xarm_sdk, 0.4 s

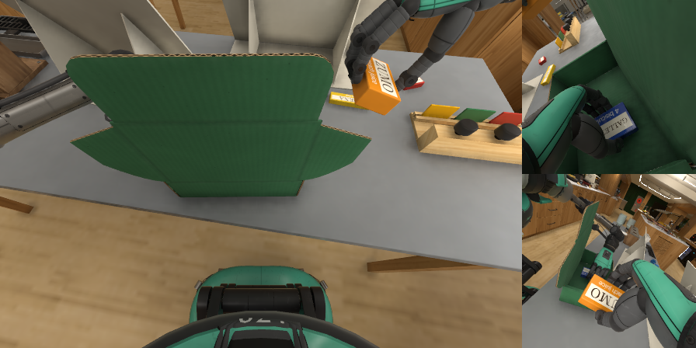R 437 -165 209, -21 30 -93, 13 95 27, 45, tips 15 18 124, 21 78 125, 4 78 125, -12 77 122, -28 77 109. L 410 85 22, -17 -1 -99, -3 100 -1, 50, tips 15 -14 124, 21 -79 125, 4 -79 125, -12 -79 122, -27 -77 109. Base. Head 0 47. Camera 189 0 394, 46 0 -89, 0 -100 0
right.set_servo_cartesian([436.8, -164.6, 208.6, 163.6, -13.6, 176.3])
right.set_gripper_position(401)
right.move_thumb(15.3, 17.7, 124.4)
right.move_index(20.7, 78.1, 125.2)
right.move_middle(3.7, 77.8, 125.3)
right.move_ring(-12.3, 77.5, 121.5)
right.move_little(-27.5, 76.8, 108.9)
left.set_servo_cartesian([409.6, 85.3, 22.4, -179.6, -9.9, -178.5])
left.set_gripper_position(442)
left.move_thumb(15.5, -14.4, 124.4)
left.move_index(20.7, -79.4, 125.1)
left.move_middle(3.9, -79.2, 125.1)
left.move_ring(-12.2, -78.9, 121.5)
left.move_little(-27.4, -76.6, 109.1)
base.move(0.0, 0.0, 0.0)
head.move(0.1, 46.9)

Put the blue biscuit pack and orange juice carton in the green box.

right.set_servo_cartesian([436.8, -164.6, 209.1, 163.6, -13.6, 176.3])
right.set_gripper_position(273)
right.move_thumb(14.8, 32.4, 121.9)
right.move_index(20.7, 71.5, 125.0)
right.move_middle(3.8, 73.1, 124.3)
right.move_ring(-12.6, 75.2, 121.6)
right.move_little(-27.3, 76.8, 109.0)
left.set_servo_cartesian([409.1, 85.2, 22.8, -179.5, -10.0, -178.5])
left.set_gripper_position(431)
left.move_thumb(15.0, -13.8, 124.4)
left.move_index(20.7, -79.5, 125.1)
left.move_middle(3.8, -79.3, 125.1)
left.move_ring(-12.2, -79.4, 122.1)
left.move_little(-27.4, -76.0, 109.1)
base.move(-0.1, 0.0, 0.0)
head.move(0.2, 46.9)
